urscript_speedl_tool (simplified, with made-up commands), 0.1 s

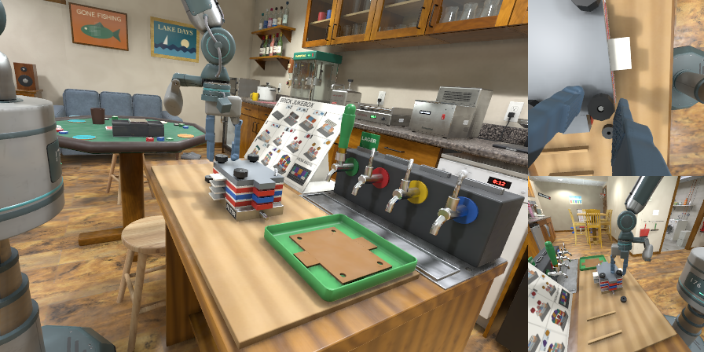R -108 176 680, 1 100 1, -99 1 -11, 41. Camera 295, 3 30 95, 99 -10 0

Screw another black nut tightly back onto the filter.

speedl(in_tool([0.015, 0.003, -0.003, 0.01, 0.01, -0.68]), a=5)
rq_move(138)
